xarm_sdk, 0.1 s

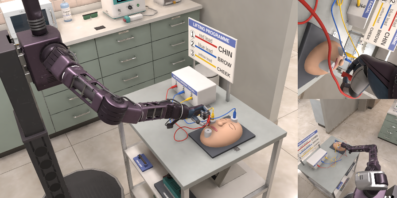R 547 -501 116, 44 -79 -42, 87 49 -1, 3, tips 15 26 90, 15 46 93, 6 38 53, -8 36 47, -18 35 43. Base. Camera -94 -1254 938, 36 74 -57, 87 -48 -8
arm.set_servo_cartesian([547.2, -501.1, 115.9, -178.8, 64.8, 120.5])
arm.set_gripper_position(33)
arm.move_thumb(14.7, 26.0, 90.5)
arm.move_index(15.4, 45.8, 93.0)
arm.move_middle(5.7, 37.6, 52.7)
arm.move_ring(-8.3, 35.9, 47.0)
arm.move_little(-18.2, 35.0, 42.9)
base.move(0.0, 0.0, 0.0)

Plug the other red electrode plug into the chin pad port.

arm.set_servo_cartesian([547.7, -500.4, 113.2, -179.4, 65.1, 120.0])
arm.set_gripper_position(0)
arm.move_thumb(15.7, 35.6, 86.9)
arm.move_index(17.6, 35.5, 86.9)
arm.move_middle(5.7, 37.6, 52.6)
arm.move_ring(-8.3, 36.1, 47.0)
arm.move_little(-17.9, 35.0, 42.8)
base.move(0.0, 0.1, 0.0)
